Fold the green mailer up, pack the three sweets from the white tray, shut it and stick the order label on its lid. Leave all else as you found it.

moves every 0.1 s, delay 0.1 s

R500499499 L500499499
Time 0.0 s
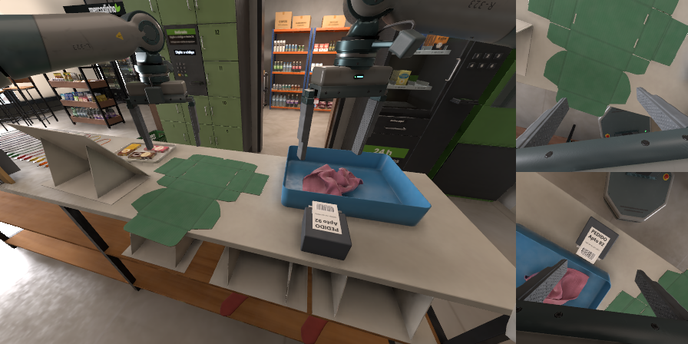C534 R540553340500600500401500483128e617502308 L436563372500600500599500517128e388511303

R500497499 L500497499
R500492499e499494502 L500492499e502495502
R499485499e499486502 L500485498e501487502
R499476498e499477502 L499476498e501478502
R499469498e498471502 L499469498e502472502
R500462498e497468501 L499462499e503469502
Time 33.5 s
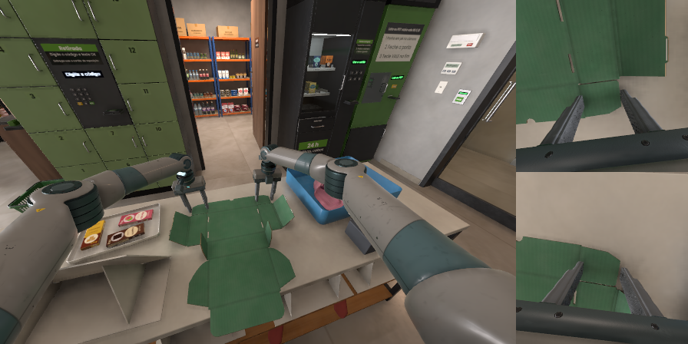C534 R507660417493600498598508520069e560577349 L428660400508600502403509479069e395574320

R491492497 L505490500
R490486496e494492502 L506484500
R489479496 L509478500
R488476494 L513476500
R486476494 L515476501
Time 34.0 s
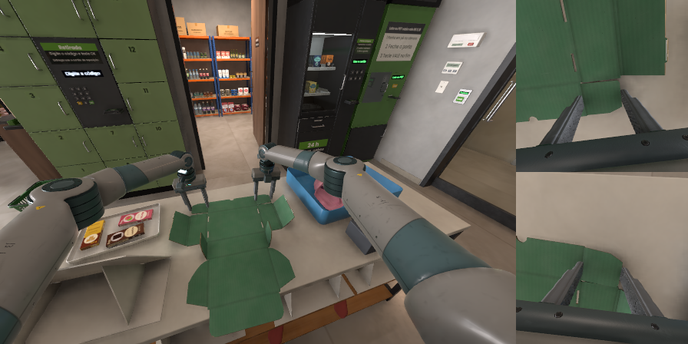C534 R506656417493600498598507520070e560573349 L429655400507600502403507479070e395571320

R483478494 L518478501
R481480493499499503490 L520480502500500497489
R476482492499499504500 L525481503501500495500e512494507
R467484490498499508488 L533485505502501492486e513495507
R459492489497500511500 L541493507502501488500e512503504
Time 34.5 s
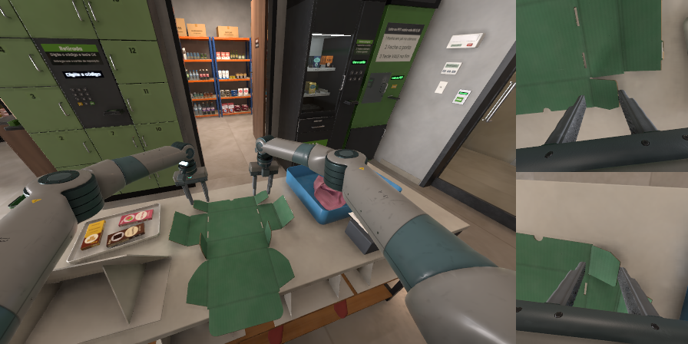C534 R503647417494600499598506520053e558569351 L432647402506600502403507478052e397566323

R450503487495499516500 L550504509503501485500
R446515486495499518500 L553515510503500482500
R448527486494499519500 L551527509503500481500
R457539488495500517500 L540537507502500483500
R472547492495500513500 L526543504501500487500
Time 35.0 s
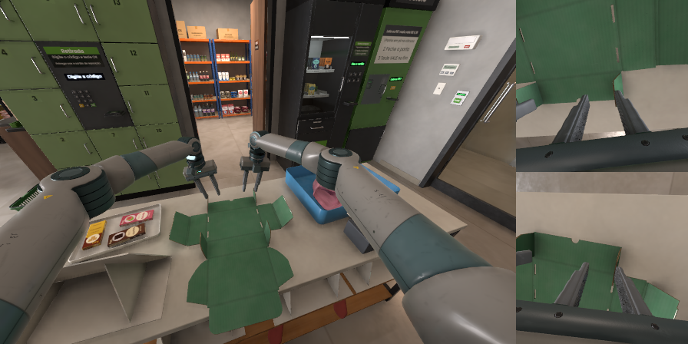C534 R484642415476597496595524521048e551572352 L450643408523597507405524480047e402571326

R484544495497501509500 L517535504502500490500
R488517495500500507500 L514515501
R494507492 L509508496
R497501494500500502503 L505500497501500499503
R499480498500500500500e495488502 L502481499e505489503
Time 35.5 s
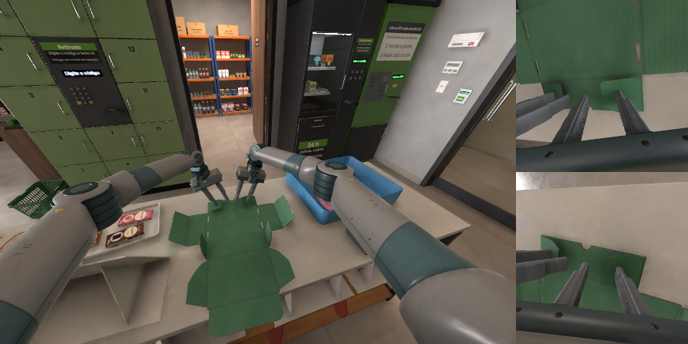C534 R479655411467594493592533520050e553580349 L456655406533594508408533481049e402578322

R500457500500500498504e495474504 L500458499499500502503
R501439500501500496500e499462503 L500440499499500504500
R502436498501500496500e495462504 L500436497
R501452497 L500451497499500503500
R501472498
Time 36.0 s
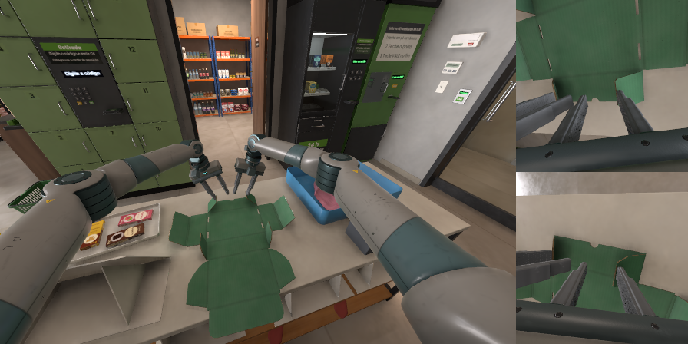C534 R479639411470595494593530520056e554568350 L456639406530595507407531480055e401566323

R500488499500500499500
R500496499 L500497499500500501500
hold
hold
L500498498
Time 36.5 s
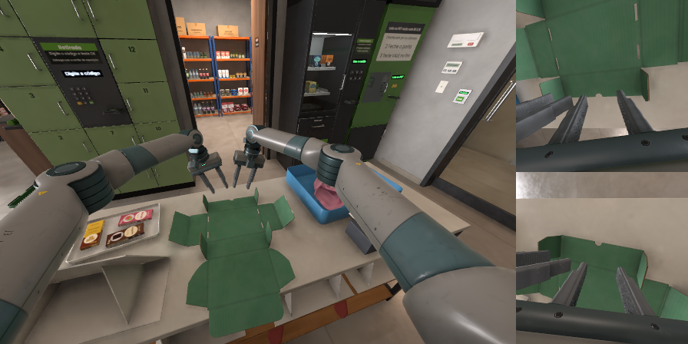C534 R479635411471596493594529520056e554566350 L456634406528596506406529480055e401564323

hold
hold
hold
L500499499
hold
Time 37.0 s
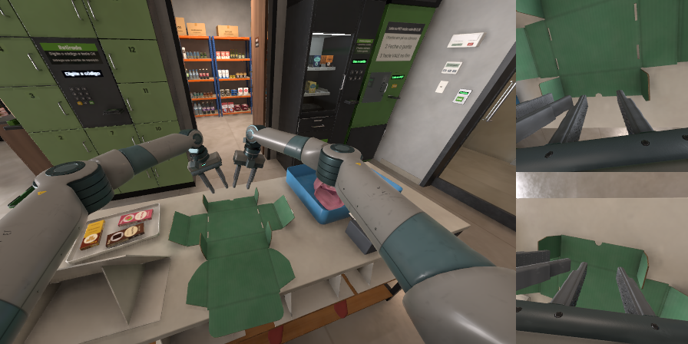C534 R479635411471596493594529520056e554566350 L456634406528596507406529480055e401564323

L500499499
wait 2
R520501485501500494524 L494500497498486501511
R540504470503500489540 L488500496495473503523
R556508457504500484530 L482499495493461504500
R561512451504500482525e556488496 L480498494492456505511
R556521449503500482500 L479499493492454505500e496488498
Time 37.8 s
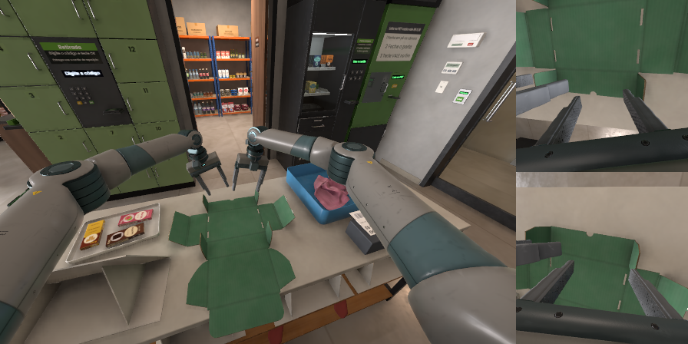C534 R489636403482598496596519521118e569564349 L452634405524597509414525455089e399562322

R546532451503500484500 L479500493492454505511
R532546461502500488500 L478501492492453505500
R520556473501500492500 L479501492492453505512
R510556485 L480503490492453505500
R505549492 L482504488492454506511
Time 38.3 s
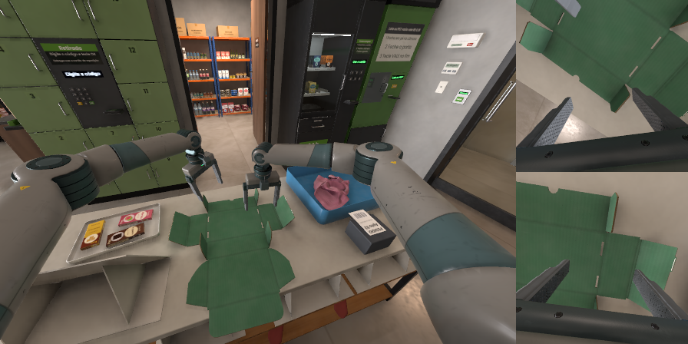C534 R504651389499600500598501521121e578568348 L444635403512599509455514412112e397558322

R501538496 L484506486492455506500e509496504
R500529497 L486508485492456505505e510498505
R500518499 L489514486493462504500
R501517499 L491523489495470503500
L494535493496481502500
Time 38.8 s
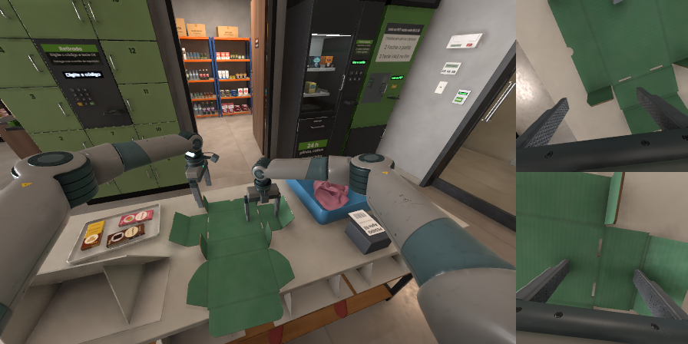C534 R504661389500600501598500521120e576573349 L438639399502600503509503400128e398559323

L497539495
L501528488
Re497510500 L505510480e487499495
L507493472
L507482468499500500500
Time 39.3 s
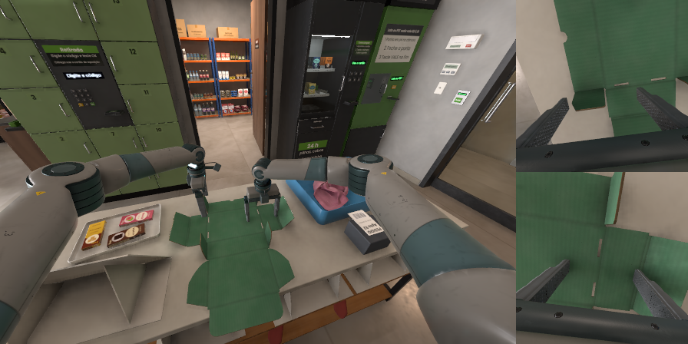C534 R504661389500600500598500521120e576573349 L438648395500600501521501402128e396562323

L508481462496500499500
L509485457493500499500
L510492454490501498500
L510499453488501498500
L510506456488501498500e493501496
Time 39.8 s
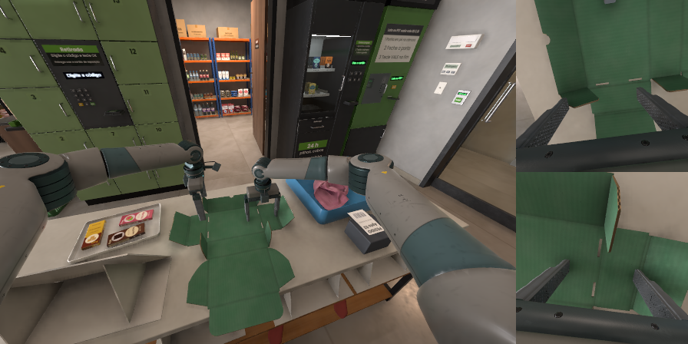C534 R504661389500600500598500521120e576573350 L441640382500600499521499402128e387555319

L508512461488500498500
L506516468489500498500
L505518474490500498500
L503518481491500498500
L500515490
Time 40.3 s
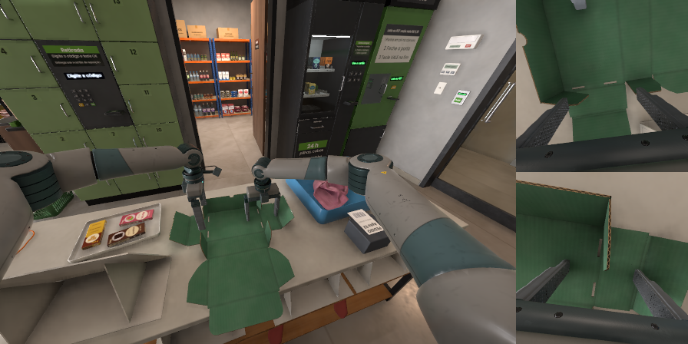C534 R504661390500600500598500521120e575573350 L444640372501600494521494402127e384555318

L497506506494500499500
L494497517497500499500
L496488510500500500500
L500483492502500500500
L506484470504500501500e483483488
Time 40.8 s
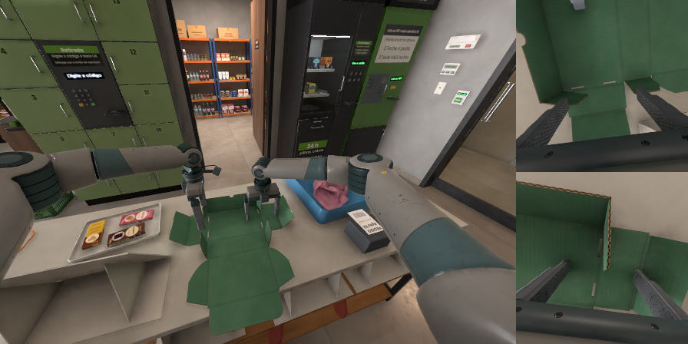C534 R504660389500600500598500521120e576572349 L443638372501600494521494402128e385554317

L510489454505500501500e479484485
L513498446504500501500e479489485
L512508446503500501500e482494487
L509524461502500500500
L505539480
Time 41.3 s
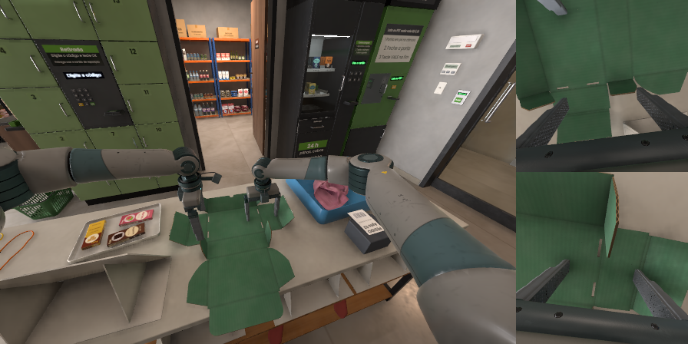C534 R504661389500600500598500521120e576573350 L447637356500600500521500402128e377549312

L502542494
L500536501
L500522502
hold
hold
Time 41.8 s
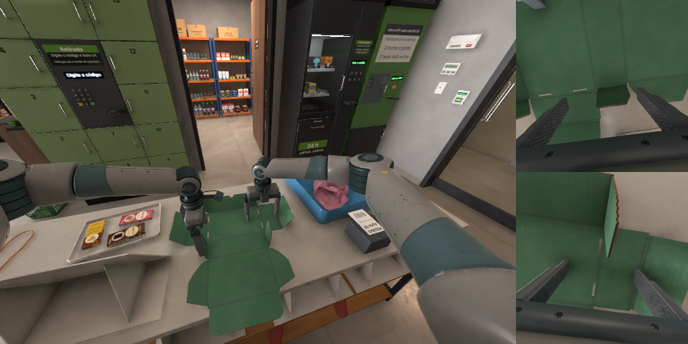C534 R504660389500600500598500521120e576572349 L447649353500600500521500402128e377557312

L500502501
L500501501
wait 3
L500501502
hold
L501501502
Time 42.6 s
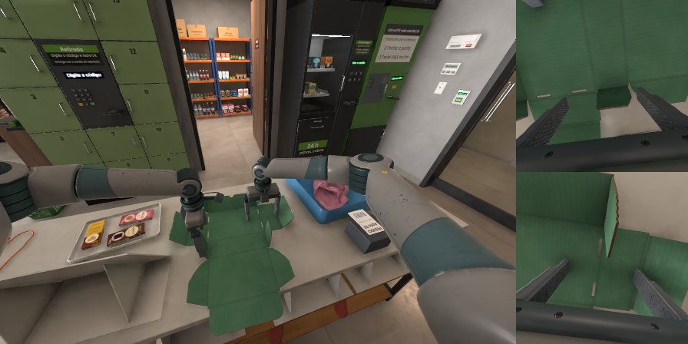C534 R504660389500600500598500521120e576572350 L447650353500600500521500402128e377557313

hold
hold
L500501501
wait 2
L499496509
L497491517
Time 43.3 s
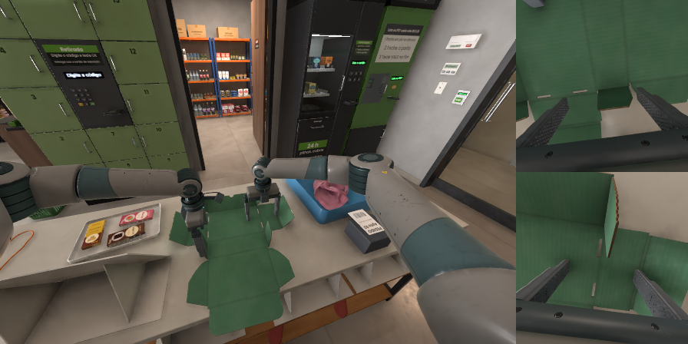C534 R504660389500600500598500521120e576572350 L447650354500600500521500402128e378557313

L496485524502500500500
L495481526503500501500
L494480529507500502500e503487501
L493480531509500502500e502485500
L492482534512500503500
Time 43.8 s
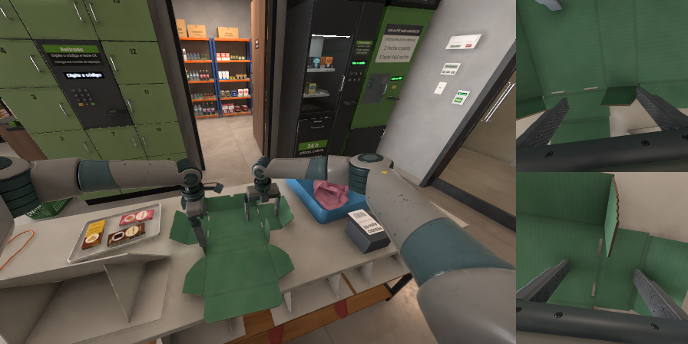C534 R504661390500600501598500519120e576573350 L446643363499600505521505402128e379554314

L492485535513500503500
L491489538514500503500
L491495539514500503500
L490502539512500503500
L491508538
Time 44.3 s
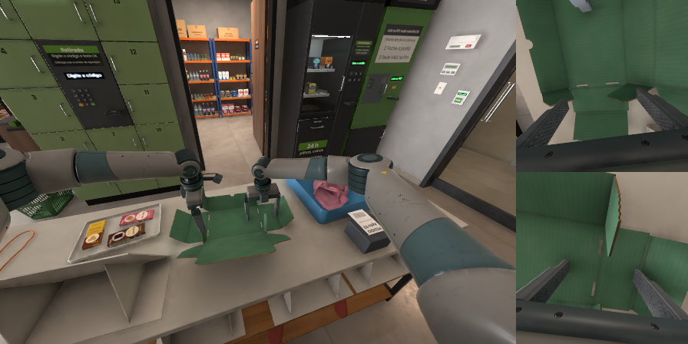C534 R504661390500600501598500519120e576573350 L443637375496598517521518404128e380550314

L492513534505500501500
L493516529501500500500
L494517523497500499500e512510508
L495517517494500498500e513512509
L497516511492500498500
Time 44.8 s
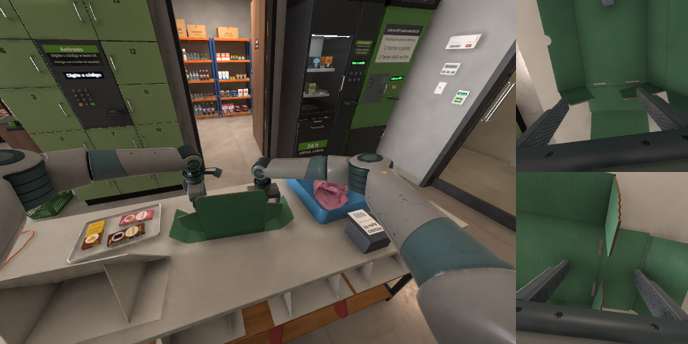C534 R504660390500600501598500519120e576572350 L441640385497599515521515403127e385553317

L498514507491500498500
L499511503
L500510499496500499500
L501509491495500499500
L503507483493500498500
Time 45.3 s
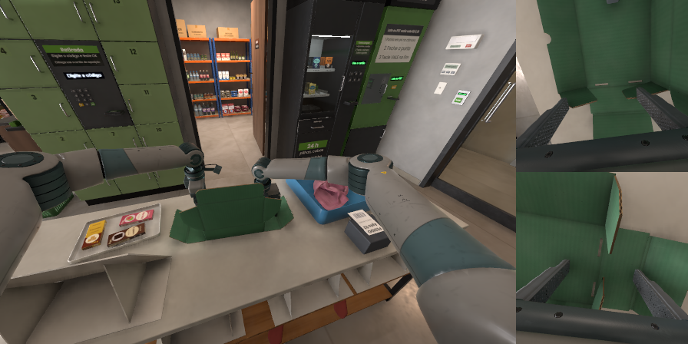C534 R504661390500600501598500519120e576573350 L441641386498600508521508403128e388555319

L504506476492500498500
L505506473491500498500
L505508474
L505509477492500499500
L504510483
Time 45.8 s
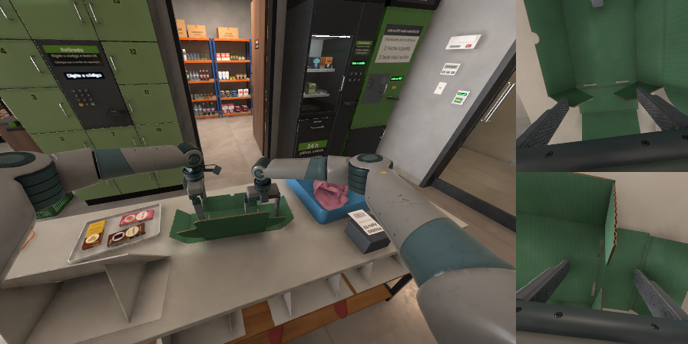C534 R504661390500600501598500519120e576573350 L442640379499600502521502402128e386555318

L503510489496500499487
L502511495498500499500
L501512498500500499483
L500513499
L500513499502500500486
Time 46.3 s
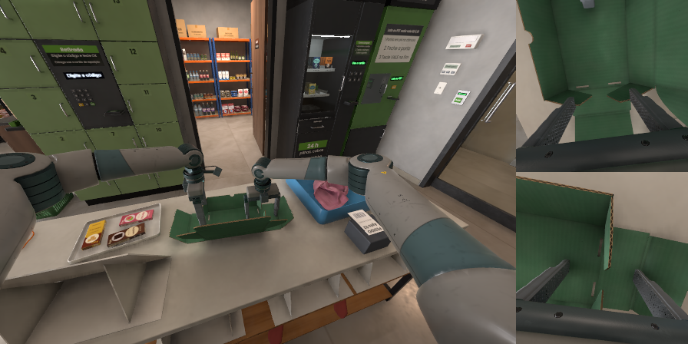C534 R504661390500600501598500519120e576573350 L443641377500600499521499402102e385555318

L500515498
L501515499501500500486e500504500
L501517498
L501517499501500500486
L502518498
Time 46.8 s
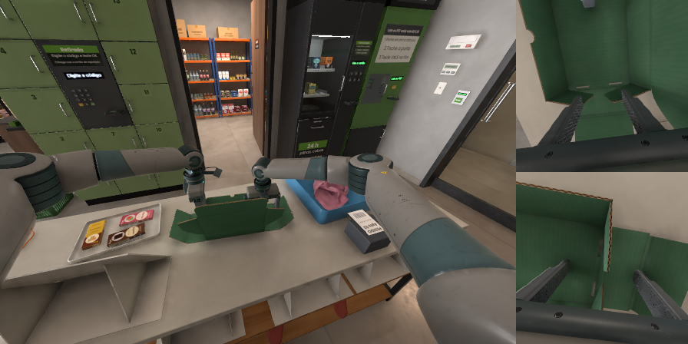C534 R504661390500600501598500519120e576573350 L443642377500600500521500402059e386555318

L501517498501500500491
L502517498
L501516498
hold
hold
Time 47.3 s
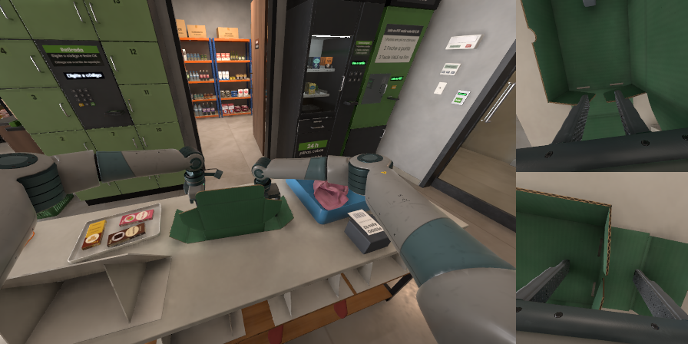C534 R504661390500600501598500519120e576573350 L443643377499600501521501402048e386555318

L501516497499500499500
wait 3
L502517496497500499500
L502518496495500498496
L502519496494500498500
L502518496493500498497
